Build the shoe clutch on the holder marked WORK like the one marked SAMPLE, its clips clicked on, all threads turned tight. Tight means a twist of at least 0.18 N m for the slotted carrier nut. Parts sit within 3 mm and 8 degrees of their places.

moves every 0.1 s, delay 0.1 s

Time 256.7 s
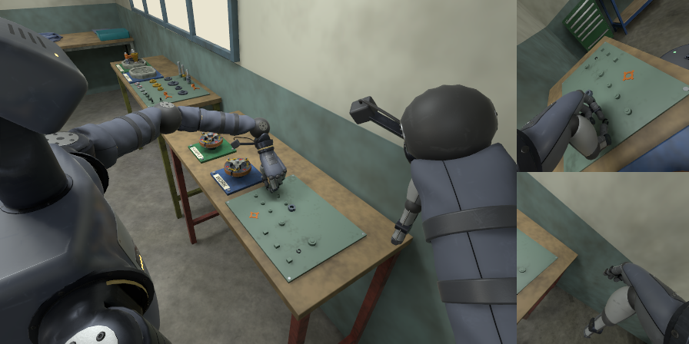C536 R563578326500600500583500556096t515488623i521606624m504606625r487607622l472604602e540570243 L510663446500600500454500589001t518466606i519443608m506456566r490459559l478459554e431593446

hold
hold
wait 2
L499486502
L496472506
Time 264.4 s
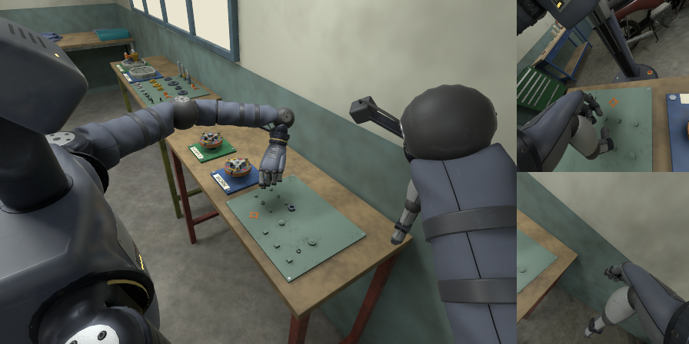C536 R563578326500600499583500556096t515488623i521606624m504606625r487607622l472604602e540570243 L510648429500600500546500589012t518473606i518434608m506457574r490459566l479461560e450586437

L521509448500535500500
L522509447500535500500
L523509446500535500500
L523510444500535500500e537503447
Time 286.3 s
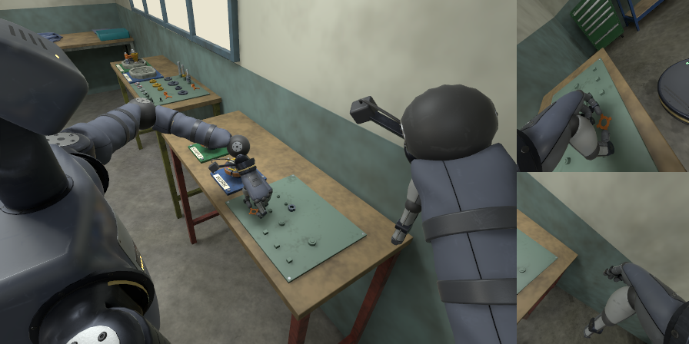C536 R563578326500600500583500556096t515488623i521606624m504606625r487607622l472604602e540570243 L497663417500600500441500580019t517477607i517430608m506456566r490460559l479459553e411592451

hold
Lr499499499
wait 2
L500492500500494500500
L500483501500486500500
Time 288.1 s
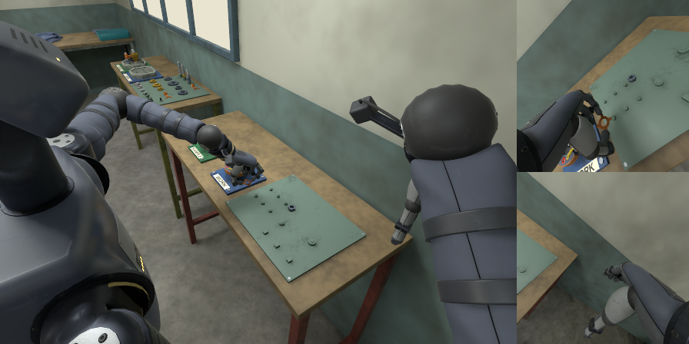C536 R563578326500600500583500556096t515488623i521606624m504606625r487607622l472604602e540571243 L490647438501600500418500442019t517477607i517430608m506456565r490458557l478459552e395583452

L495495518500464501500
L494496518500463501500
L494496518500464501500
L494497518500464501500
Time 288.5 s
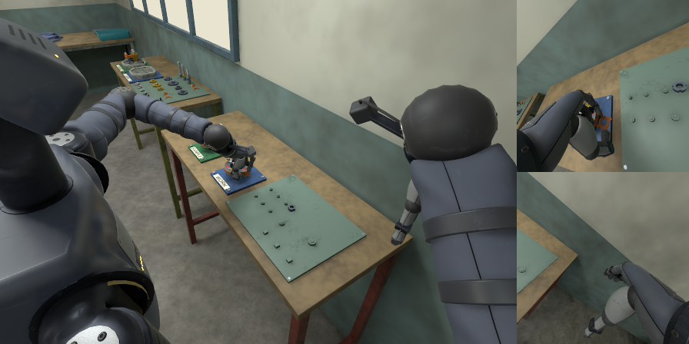C536 R563578326500600500583500556096t515488623i521606624m504606625r487607622l472604602e540570243 L488645445501600500454500411019t517477607i517430608m506456565r490458557l478459552e400584452

L494496519500464501500e524498499
L494497520500464501500
L494497521500464500500
L493499521500464500500
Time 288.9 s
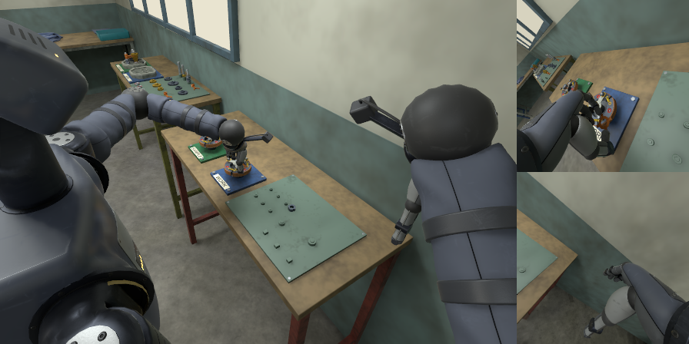C536 R563578326500600500583500556096t515488623i521606624m504606625r487607622l472604602e540570243 L485644454500600500507500400019t517477607i517430608m506456565r490458557l478459552e409584452

L493499522500464501500
L493499523500465501500e519497497
L493501522500469500500e515487498
L494502520501475500500e513487498
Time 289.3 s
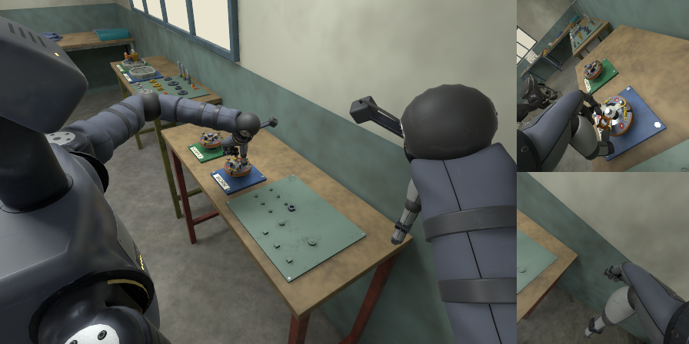C536 R563578326500600500583500556096t515488623i521606624m504606625r487607622l472604602e540570243 L482644465500600499561499421019t517477607i517430608m506456565r490458557l478459552e418583451

L495507515501484500500e508495499
L496512511500493500500
L498510506
L499505502
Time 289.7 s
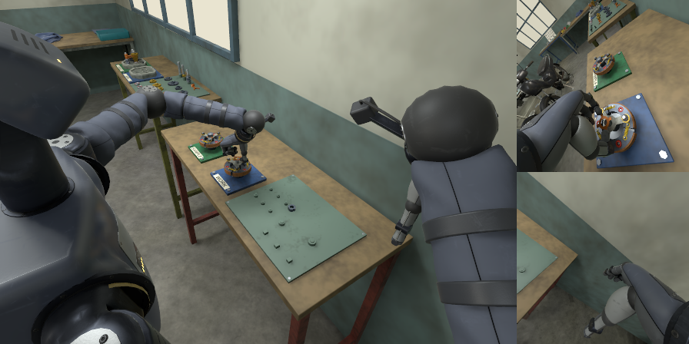C536 R563578326500600500583500556096t515488623i521606624m504606625r487607622l472604602e540571244 L480647470500600500573500431019t517477607i517430608m506456565r490458557l478459552e420583450

hold
hold
hold
Lt502497499r500499500
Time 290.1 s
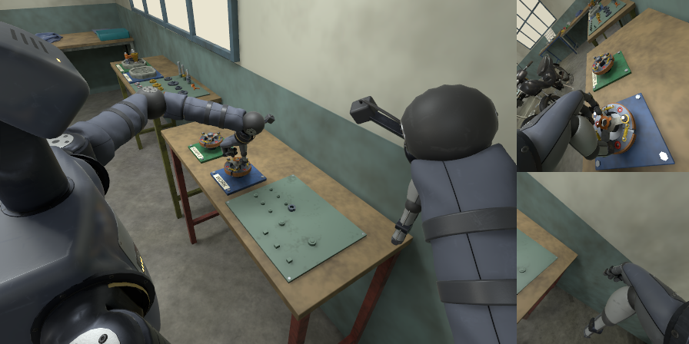C536 R563578326500600500583500556096t515488623i521606624m504606625r487607622l472604602e540571244 L480648470500600500572500431019t517477607i517430608m506456565r490458557l478459552e420583450

hold
hold
L500500500
L500501501
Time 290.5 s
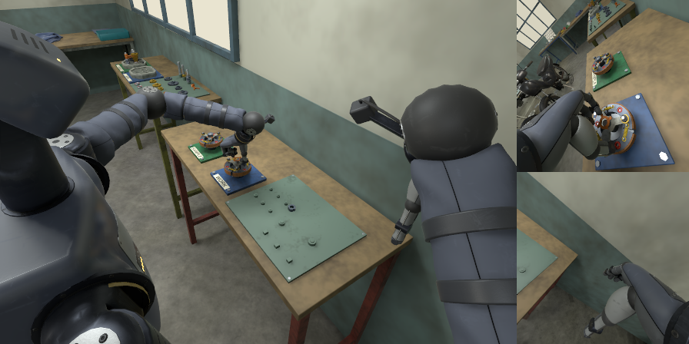C536 R563578326500600500583500556096t515488623i521606624m504606625r487607622l472604602e540571244 L480648470500600500572500431019t519477607i517431608m506456565r490457557l478459552e420583450

L500502501
L500502500
L500502499t499496498
L500502499
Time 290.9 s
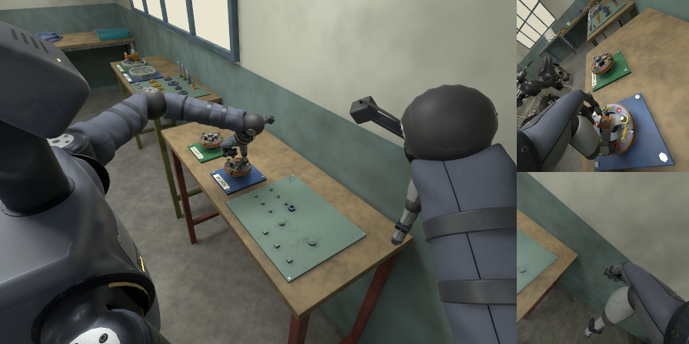C536 R563578326500600500583500556096t515488623i521606624m504606625r487607622l472604602e540571244 L480649470500600500572500431019t518477607i517431608m506456565r490457557l478459552e420583450

L500503500
L500504500t499498499i500504498
L500505500m500500501r500501501l500500501
L500506500i501504499m500500502
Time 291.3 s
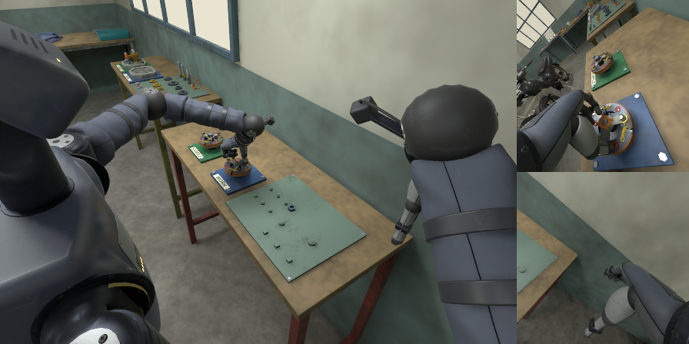C536 R563578326500600500583500556096t515488623i521606624m504606625r487607622l472604602e540571244 L480650470500600500572500431019t517477606i517430607m506456565r490458558l478459552e421584450

L500506500
L500504500t500498500i501505499
Lt500497499m500500499r500499500
Lt500496499i500504499r500499499
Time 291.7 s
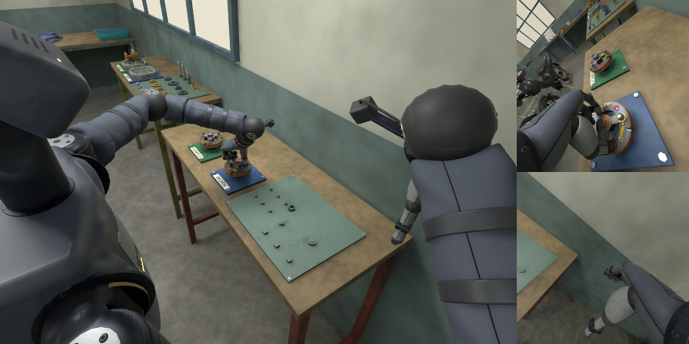C536 R563578326500600500583500556096t515488623i521606624m504606625r487607622l472604602e540571244 L480652470500600500572500431015t517475606i518434607m506456566r490458558l478459553e421584450

Li500503500l501500499
Lt500499501i500502502m500500509r500502508l501502507
Lt500497501i500503501
Lt500496501i500504501
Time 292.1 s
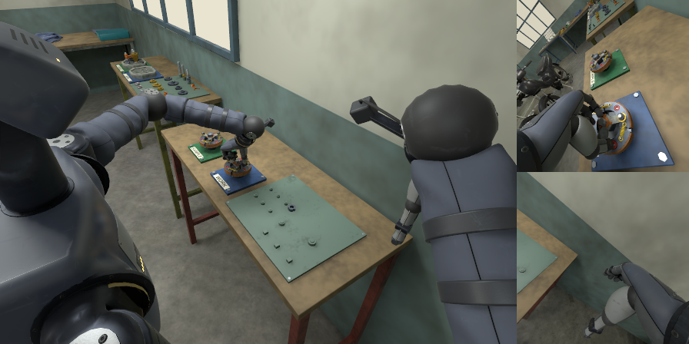C536 R563578326500600500583500556096t515488623i521606624m504606625r487607622l472604602e540571243 L480651470500600500572500431011t517472606i518437608m507457570r490459562l479461556e421584450

Li500505500
Lt500496500i500505500
Lt500497500i500503500
Lt500497500i500500499
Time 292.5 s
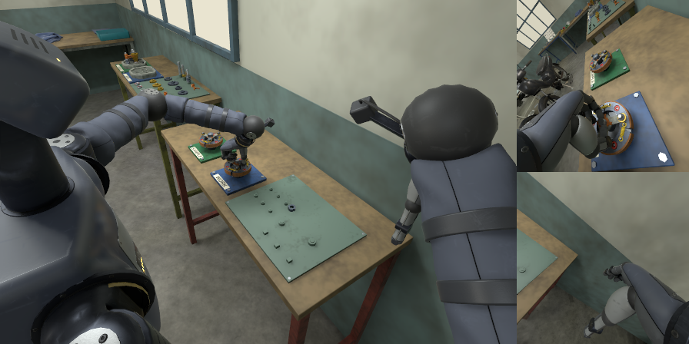C536 R563578326500600500583500556096t515488623i521606624m504606625r487607622l472604602e540571244 L480651470500600500572500431004t517467607i518441608m507456574r490460566l479461560e421584450

Lt500505500i499492499
Lt500506500i499491499
Lt500506500
Lt500502500i500498500
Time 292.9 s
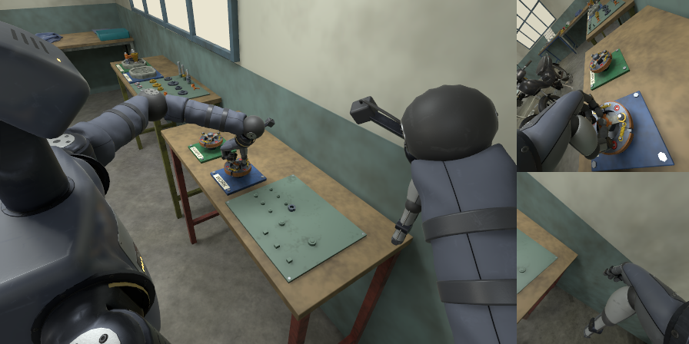C536 R563578326500600500583500556096t515488623i521606624m504606625r487607622l472604602e540571244 L480651470500600500572500431013t517472607i517433607m507456574r490460566l479461560e421584450

hold
L500497500i500501500
L500494500
L500492500
L500491500500502500500t499505500i499495500
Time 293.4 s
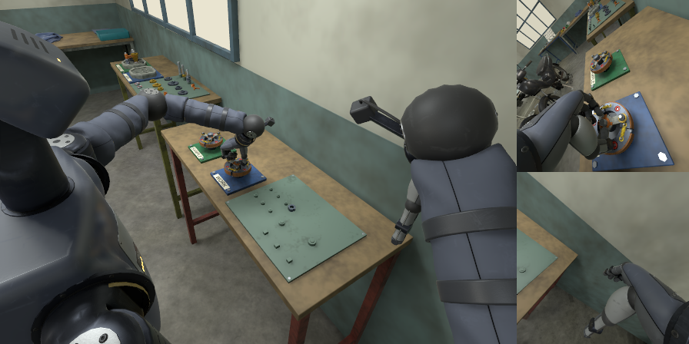C536 R563578326500600500583500556096t515488623i521606624m504606625r487607622l472604602e540571244 L480650470500600500572500431013t517473607i517433607m507456574r490460566l479461560e421584450

L500491500500508500500t499509501i499491500
L500493500500516500500
L500495500500524500500t500505500
L500496500500531500500e478492503
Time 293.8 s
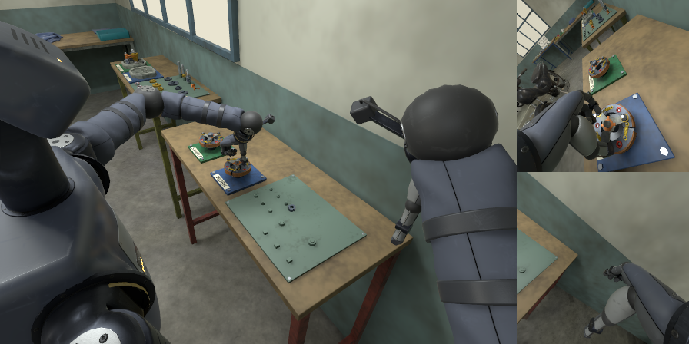C536 R563578326500600500583500556096t515488623i521606624m504606625r487607622l472604602e540571244 L480646470500600500559500419025t516481608i516425608m507456574r490460566l479461560e416582451

L501497499500534500500
L502497499500535500500
L503499499500535500500
L503500499500535500500
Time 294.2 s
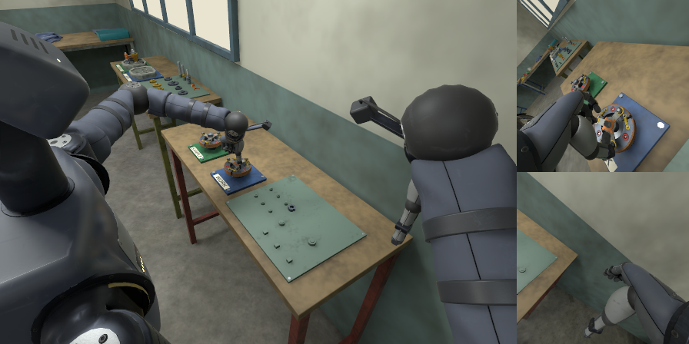C536 R563578326500600500583500556096t515488623i521606624m504606625r487607622l472604602e540571244 L481645470500600500512500401026t517481607i516425608m507456574r490460566l479461560e404580452

L503501499500535499500e471498499
L503501499500535499500
L503502499500535500500
L503502499500535500500
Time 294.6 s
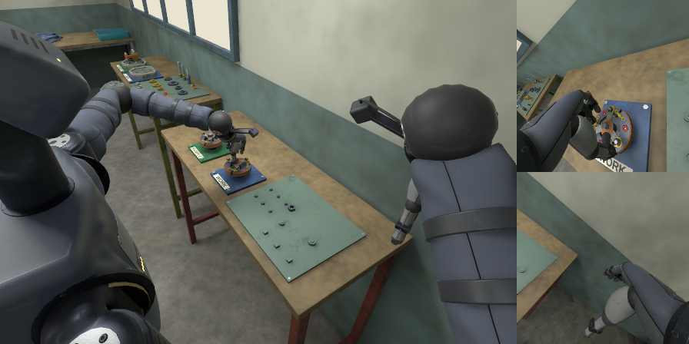C536 R563578326500600500583500556096t515488623i521606624m504606625r487607622l472604602e540571244 L483646469500600500460500409026t517481607i516425608m507456574r490460566l479461560e392580451

L503502499500532500500
L503502499500528499500
L503503499500522499500
L502504500500515500500
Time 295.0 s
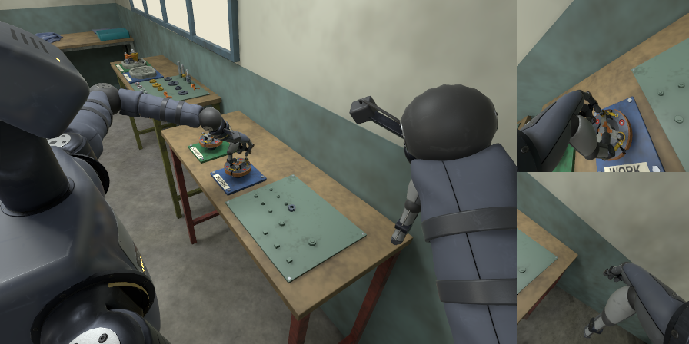C536 R563578326500600500583500556096t515488623i521606624m504606625r487607622l472604602e540571244 L484647469500600500423500436026t517481607i516425608m507456574r490460566l479461560e386581450

L500503500500507500500
hold
L500500500
hold
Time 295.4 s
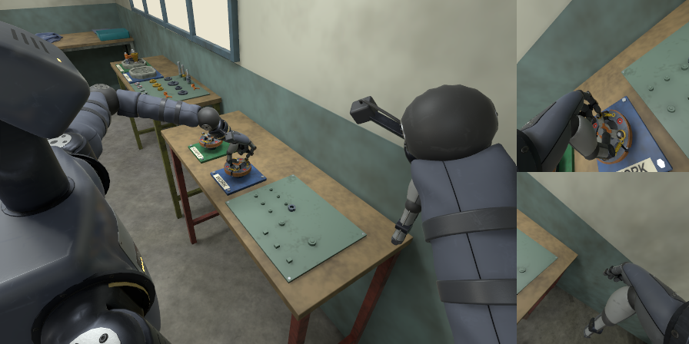C536 R563578326500600500583500556096t515488623i521606624m504606625r487607622l472604602e540571243 L485648469500600501417501444026t517481607i516425608m507456574r490460566l479461560e385581450

hold
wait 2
L499504500
L499508500
L500508500e502499501
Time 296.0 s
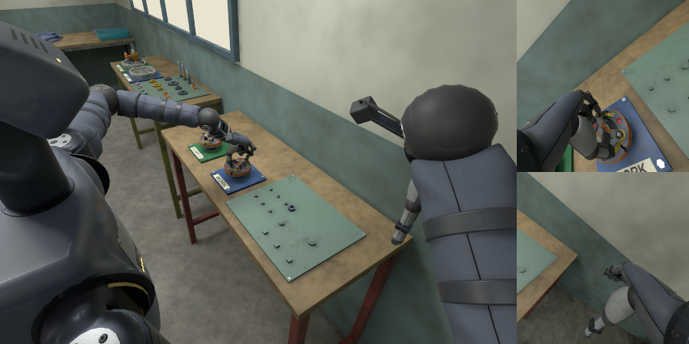C536 R563578326500600500583500556096t515488623i521606624m504606625r487607622l472604602e540571244 L484649469500600500418500443026t517481607i516425608m507456574r490460566l479461560e386581450

L501507500499501500500e503499502
L500505500e502500501
L499504499500500500500e500501500
L500501500
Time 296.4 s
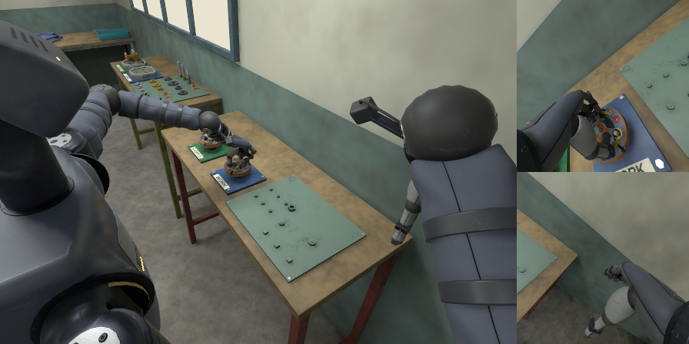C536 R563578326500600500583500556096t515488623i521606624m504606625r487607622l472604602e540571243 L484652469500600500417500444026t517481607i516425608m506456574r490460566l479461560e386581451

L501501500
L502501501
L503501502
L503500502
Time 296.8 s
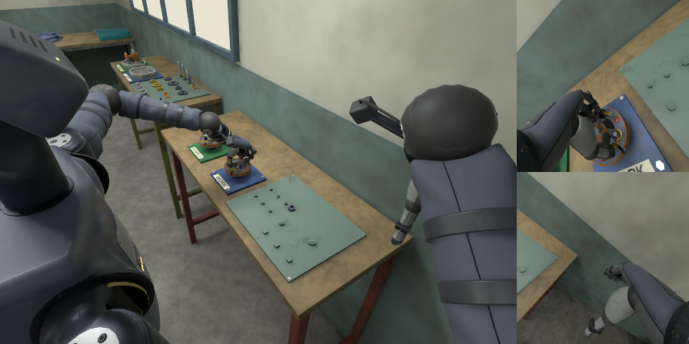C536 R563578326500600500583500556096t515488623i521606624m504606625r487607622l472604602e540571243 L485652469500600500417500444026t516481607i516425607m507456574r490460566l479461560e387581451

L503500502
L503500502
L502501502
L502501501t500500499
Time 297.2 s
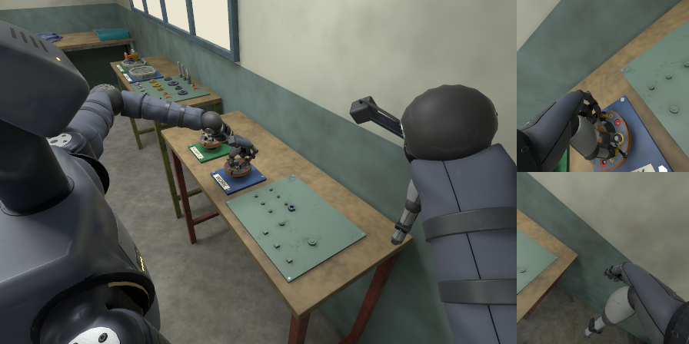C536 R563578326500600500583500556096t515488623i521606624m504606625r487607622l472604602e540571243 L486652470500600500417500444026t516481607i516425607m507456574r490460566l479461560e388581451

L502500501
L502500502
hold
hold
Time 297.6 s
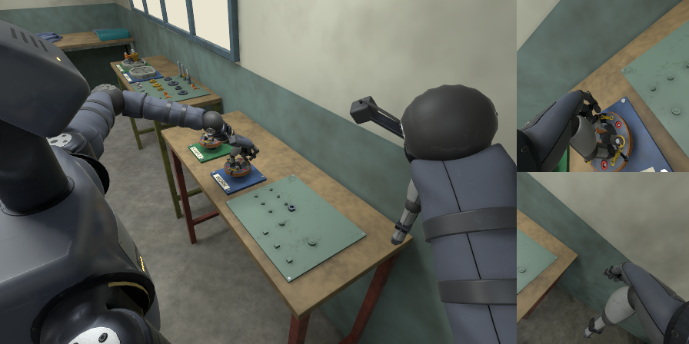C536 R563578326500600500583500556096t515488623i521606624m504606625r487607622l472604602e540571243 L487652471500600500417500444026t517481606i516425607m507456574r490460566l479461560e389581451

Lt500500501
hold
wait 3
L499500499
L498499499
